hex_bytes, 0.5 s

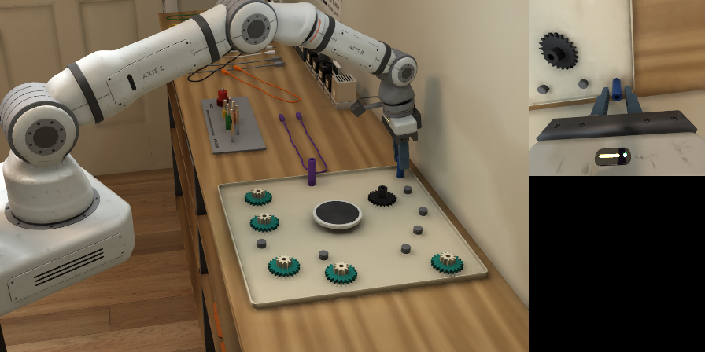R 298 790 1458, 14 99 3, -14 -1 99, 28. Base. Camera 837, 0 49 87, 100 1 0

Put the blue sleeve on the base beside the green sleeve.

7FE802806800800800E94800800800
